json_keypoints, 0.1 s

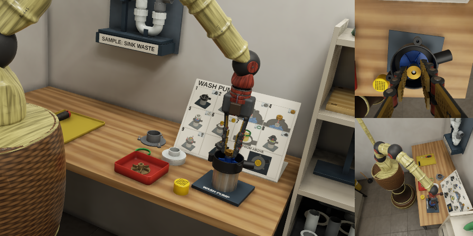R 489 -518 153, -1 1 -100, 0 -100 -1, 26. Base. Camera -635 -738 666, 88 32 -36, 38 -92 11
{"arm": {"points": [489.8, -519.1, 272.6, 488.8, -495.5, 152.8, 488.6, -541.0, 152.4]}, "base": [0.0, 0.0, 0.000]}

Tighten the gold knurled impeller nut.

{"arm": {"points": [488.5, -518.7, 272.5, 488.3, -487.9, 152.6, 487.9, -548.6, 152.4]}}
